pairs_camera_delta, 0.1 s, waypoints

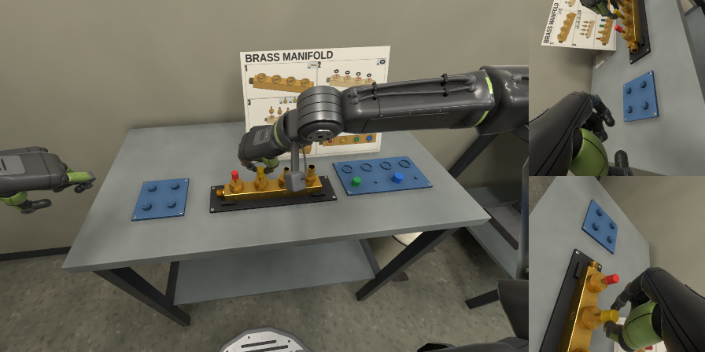R -9 -17 511, 8 39 92, -97 -16 15, 5, tips 15 33 124, 16 61 125, 7 45 62, -10 43 56, -22 42 51. L -368 40 406, -23 41 88, -80 44 -41, 22, tips 17 -21 106, 17 -73 107, 6 -43 74, -10 -40 66, -21 -39 60. Base. Head -7 47. Camera 1347, 0 -68 -74

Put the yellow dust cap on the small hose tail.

R: position x=+0 y=+4 z=+4 rotation rx=+0.2 ry=+0.1 rz=-0.3 grip=-5 thumb thumb_x=+2 thumb_y=+11 thumb_z=-3 index index_x=+1 index_y=-10 index_z=-3 middle middle_x=+0 middle_y=+0 middle_z=+0 ring ring_x=+0 ring_y=-1 ring_z=+1 little little_x=+1 little_y=-1 little_z=+1 | L: position x=+0 y=+0 z=+0 rotation rx=+0.1 ry=+0.3 rz=-0.2 grip=+1 thumb thumb_x=+0 thumb_y=+0 thumb_z=+0 index index_x=+0 index_y=+0 index_z=+0 middle middle_x=+0 middle_y=+0 middle_z=-1 ring ring_x=+0 ring_y=-1 ring_z=+0 little little_x=+0 little_y=+0 little_z=+0 | base forward=+0 left=+0 turn_left=+0.0 | head pan=-0.7 tilt=-0.4
